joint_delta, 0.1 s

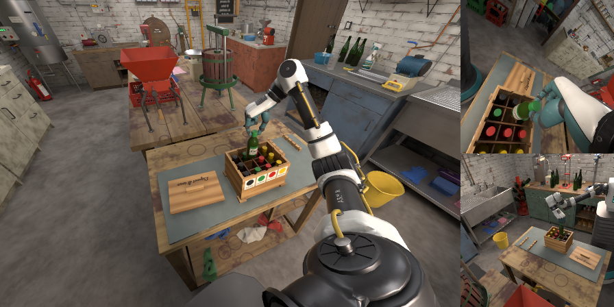R joints 43 56 91 92 -109 -45, 456 -432 296, 0 0 -100, 43 90 0, 10, tips 15 29 124, 15 62 125, 7 45 63, -10 43 56, -22 41 51. Torso joints 355. Base. Head -35 40. Camera 76 -54 663, 61 -43 -67, -57 -82 1

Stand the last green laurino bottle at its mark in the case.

R484509505507512494490t502516495i503485495m500500500r500500500l500500500 B500500500
